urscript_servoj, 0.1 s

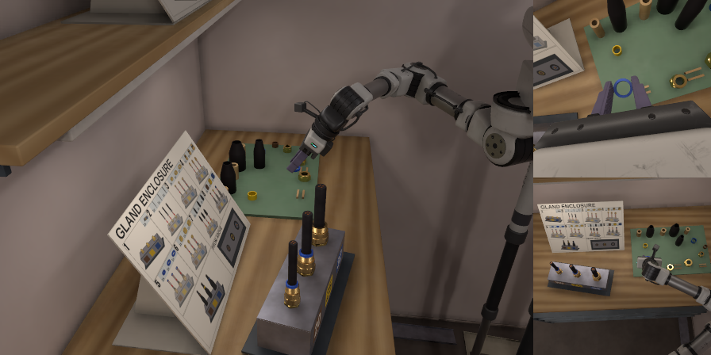R joints 55 98 -81 122 -111 81 71, 767 46 130, 58 0 -82, -2 -100 -1, 32. Torso joints 627. Base. Camera 563 1127 708, 22 -84 -49, -97 -24 -1
servoj([0.9625, 1.7059, -1.4059, 2.1321, -1.9419, 1.4136, 1.2373])
rq_move(181)
set_torso([0.627])
set_base([0.000, 0.000, 0.0000])

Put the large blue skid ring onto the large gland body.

servoj([0.8864, 1.7548, -1.3471, 2.1364, -1.8799, 1.4680, 1.2844])
rq_move(255)
set_base([0.000, 0.000, -0.0002])
